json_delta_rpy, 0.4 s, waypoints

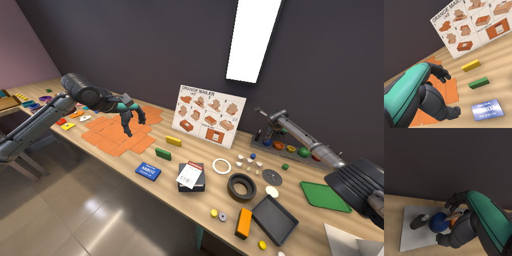R 644 -444 72, 2 2 -100, 54 -84 0, 59, tips 15 10 124, 24 84 126, 6 84 125, -10 41 65, -22 39 59. L 501 219 264, 1 -1 -100, -97 25 -1, 64, tips 15 -7 124, 24 -86 125, 6 -86 126, -10 -40 66, -21 -39 60. Base. Head 0 36. Camera 109 0 575, 78 0 -63, 0 -100 0

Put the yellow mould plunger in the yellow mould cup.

{"right": {"position": {"x": 0.2, "y": -0.5, "z": 56.7}, "rotation": {"roll": 0.1, "pitch": 0.0, "yaw": 0.0}, "thumb": {"thumb_x": 0.1, "thumb_y": -0.7, "thumb_z": 0.0}, "index": {"index_x": 0.0, "index_y": 0.2, "index_z": 0.0}, "middle": {"middle_x": 0.0, "middle_y": -0.3, "middle_z": 0.0}, "ring": {"ring_x": 0.0, "ring_y": 0.1, "ring_z": 0.0}, "little": {"little_x": 0.1, "little_y": 0.1, "little_z": -0.1}}, "left": {"position": {"x": 0.0, "y": 0.1, "z": 0.0}, "thumb": {"thumb_x": 0.0, "thumb_y": -0.1, "thumb_z": 0.0}, "index": {"index_x": 0.0, "index_y": -0.2, "index_z": 0.0}, "middle": {"middle_x": 0.0, "middle_y": 0.4, "middle_z": 0.0}, "little": {"little_x": 0.4, "little_y": 0.0, "little_z": -0.3}}, "base": {"forward": 0.0, "left": -0.1, "turn_left": 0.0}, "head": {"pan": -0.2, "tilt": -0.2}}
